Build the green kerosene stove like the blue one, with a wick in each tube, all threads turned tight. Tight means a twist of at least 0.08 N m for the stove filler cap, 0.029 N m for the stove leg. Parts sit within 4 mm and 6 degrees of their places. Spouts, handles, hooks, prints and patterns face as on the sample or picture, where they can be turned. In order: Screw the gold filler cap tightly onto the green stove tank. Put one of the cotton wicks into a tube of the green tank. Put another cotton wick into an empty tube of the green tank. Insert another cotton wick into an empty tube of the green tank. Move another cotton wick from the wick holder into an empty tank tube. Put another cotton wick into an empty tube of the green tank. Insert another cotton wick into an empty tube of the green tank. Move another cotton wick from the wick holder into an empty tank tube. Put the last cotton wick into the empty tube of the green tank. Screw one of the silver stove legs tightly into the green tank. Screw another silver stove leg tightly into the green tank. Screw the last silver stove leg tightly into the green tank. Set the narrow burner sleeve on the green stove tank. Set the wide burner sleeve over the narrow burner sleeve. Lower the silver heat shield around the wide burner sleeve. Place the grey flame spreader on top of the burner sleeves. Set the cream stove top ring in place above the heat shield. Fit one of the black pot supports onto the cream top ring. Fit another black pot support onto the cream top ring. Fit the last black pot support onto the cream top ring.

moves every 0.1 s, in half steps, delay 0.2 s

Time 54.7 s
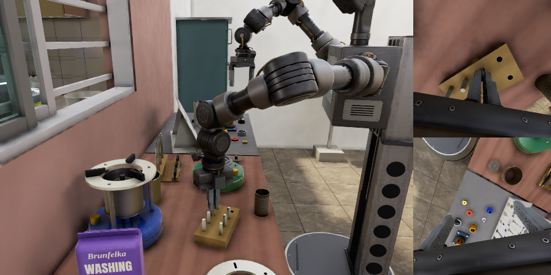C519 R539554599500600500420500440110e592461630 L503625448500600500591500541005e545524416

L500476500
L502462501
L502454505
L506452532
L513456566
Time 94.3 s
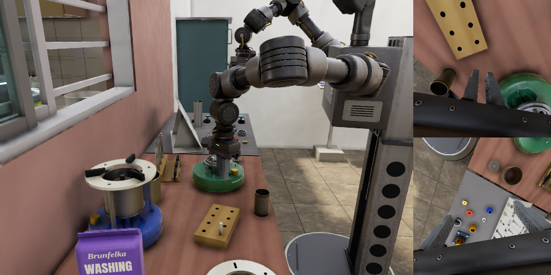C519 R539554598500600500420500440110e592461630 L511609466500600501440500580014e543516420

L492510397e541508457
L493514398500498500500e539510461
L492516402500498500500e535514466
L494520420e525514477
L495522441
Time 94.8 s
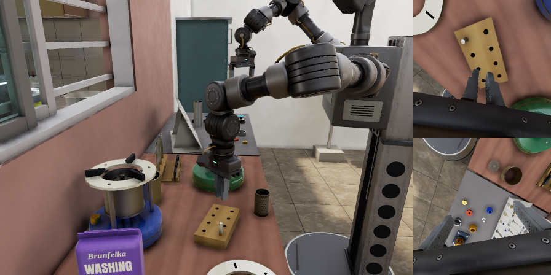C519 R539553599500600500420500440110e592461630 L509612439500600500439500579014e555519406

L497518467
L498516487
L501510498
L500504500
hold
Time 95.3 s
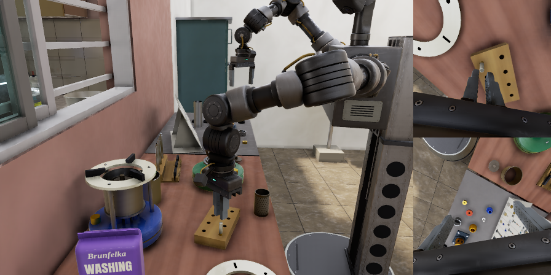C519 R539554598500600500420500440110e592461630 L508618425500600500438500579014e558523402

hold
L500512500
L500526500e499520497
L502532501e498528499
L502530501
L500520500
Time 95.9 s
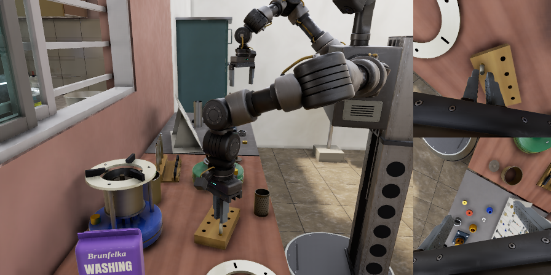C519 R539554599500600500420500440110e592461630 L508621425500600500438500579014e558525403

L500508500
hold
hold
L500500500500498500486
hold
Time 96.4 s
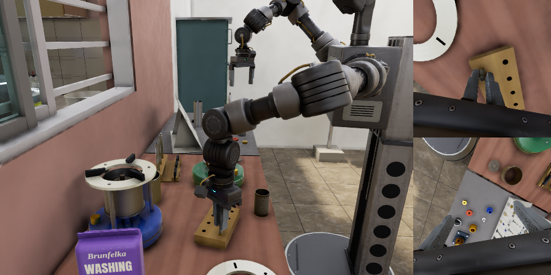C519 R539554599500600500420500440110e592461630 L508625425500600500438500579014e557527403

hold
hold
L500498500
L500488500
L500476500
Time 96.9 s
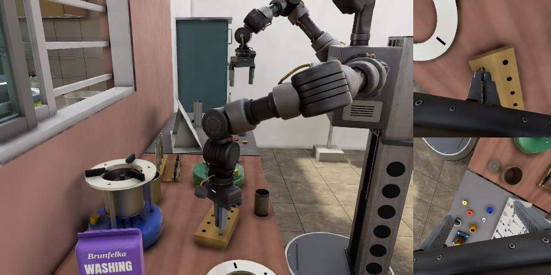C519 R539554599500600500420500440110e592461630 L508625425500600500438500578004e557528403

L500464500
L502454505
L499444527
L497442552
L496452579
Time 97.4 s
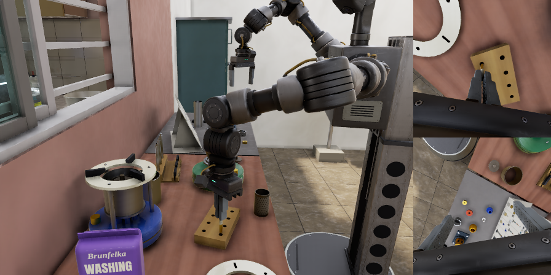C519 R539554598500600500420500440110e592461630 L508617426500600500438500578005e559525402

L496464596
L496474607e454474545
L496480607e451466555
L496482607e448468564
L496482607e452472564
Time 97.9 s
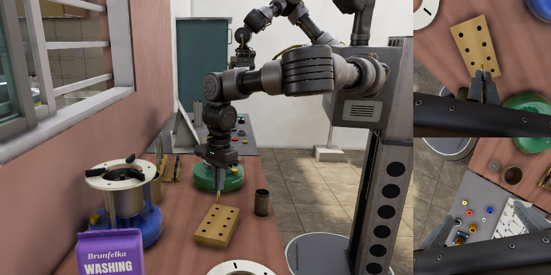C519 R539554599500600500420500440110e592461630 L507606448500600500438500578005e551519409

L494482606
L494482608
L496482609
L496482607e461466586
L495482604e466462590
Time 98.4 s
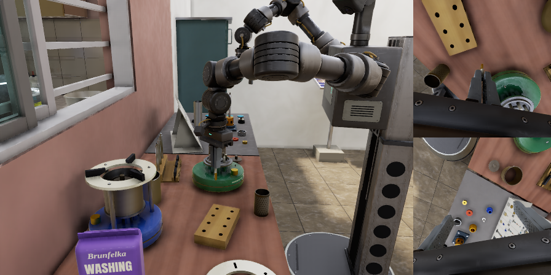C519 R539554598500600500420500440110e592461630 L506602476500600500438500578005e539513427

L494480606
L496482607
L496484609
L494490606
L496498602
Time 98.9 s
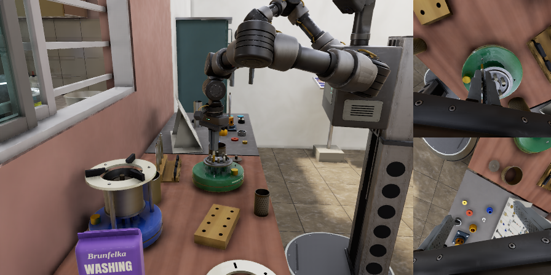C519 R539554599500600500420500440110e592461630 L505597504500600500438500578005e529507450

L497510582
L498522559e492512559
L498526529
L499522510
L500512500
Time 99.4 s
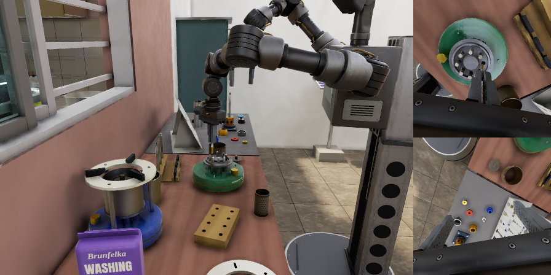C519 R539554599500600500420500440110e592461630 L504599526500600500438500578005e525508472

hold
hold
hold
L500506500
L498512499
L498516499
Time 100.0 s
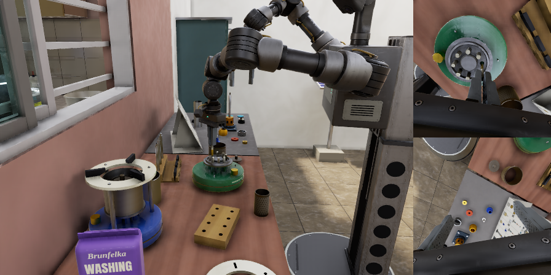C519 R539554599500600500420500440110e592461630 L504602526500600500438500578005e525510473

L500518500
L502526501
L502534501
L500548500
L500560500
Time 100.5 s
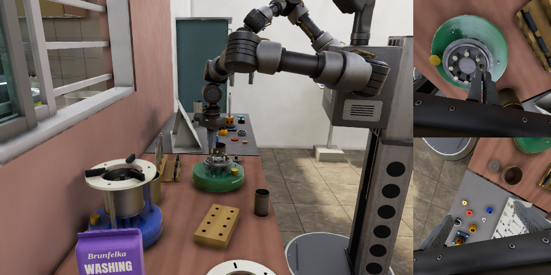C519 R539553599500600500420500440110e592461630 L504605526500600500438500578005e524512474

L498558499
L500550500
L500536500
L500526500500500500500
hold
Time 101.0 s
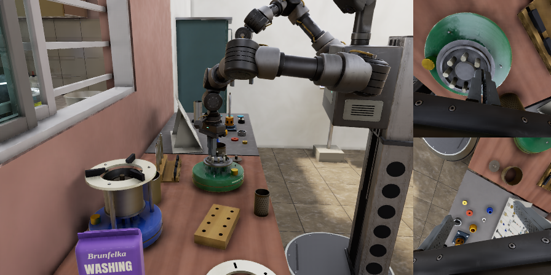C519 R539554598500600500420500440110e592461630 L504613526500600500438500578005e524518475

hold
L500510500501500498510
L500502500501500498509
L500498500
L500494500
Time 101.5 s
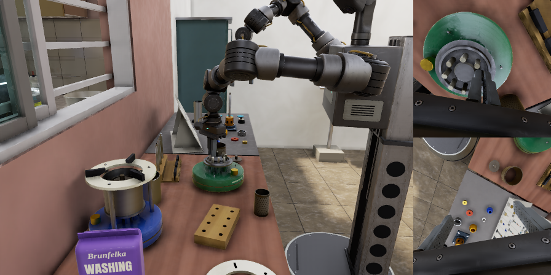C519 R539554599500600500420500440110e592461630 L504613526500600500437500578005e524518475

L500474500
L507458498
L531456490e507460479
L555470481500500500486e507468467
L563488478
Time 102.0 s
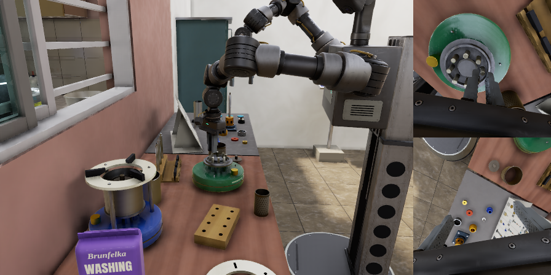C519 R539553599500600500420500440110e592461630 L505608526500600500437500578014e524515474

L556506479
L534516487
L515520495
L504518499
L502518501
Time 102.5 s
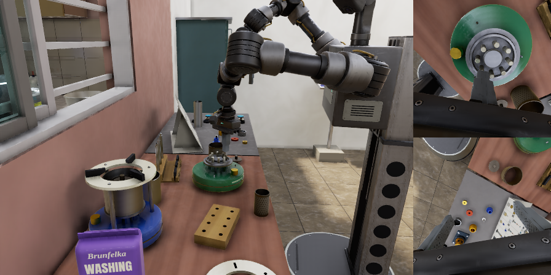C519 R539553598500600500420500440110e592461630 L517607521500600500437500578000e525512467

L500516500
L500514500
L500514500
L500518500
hold
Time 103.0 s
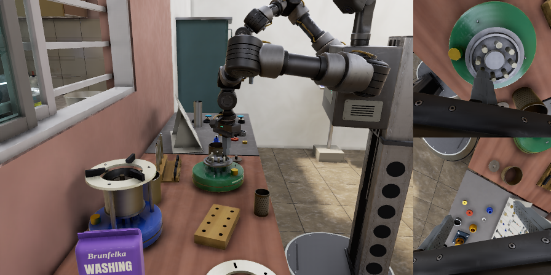C519 R539553598500600500420500440110e592461630 L518610522500600500437500578000e524515467

hold
hold
L501506498
L501500498
hold
L500496500
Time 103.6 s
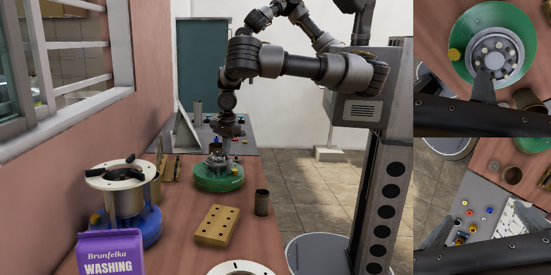C519 R539554599500600500420500440110e592461630 L518611522500600500437500578000e524515467

L500486500
L499476496
L493464472
L486460442
L482462417
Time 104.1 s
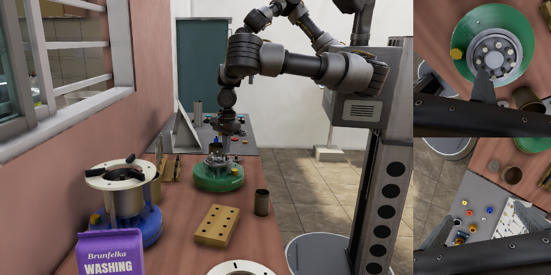C519 R539554599500600500420500440110e592461630 L517607521500600500438500578000e525514466

L480466406e525474416
L477470403e530476415
L477472403e533480418
L478476401
L479480404
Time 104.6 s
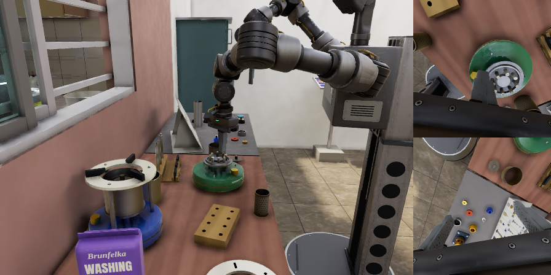C519 R539554598500600500420500440110e592461630 L512598498500600500438500578000e530507447

L482490419
L487498440
L491506465
L495512485
L499510496
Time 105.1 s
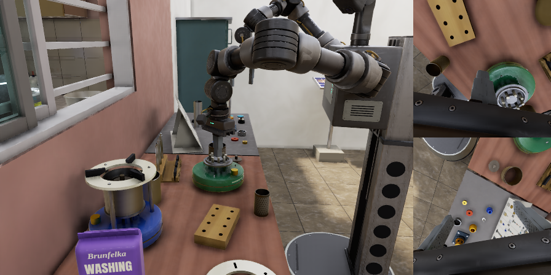C519 R539554598500600500420500440110e592461630 L507595478500600500437500578000e538506430

hold
hold
hold
B501500503
B502500511
B505500524
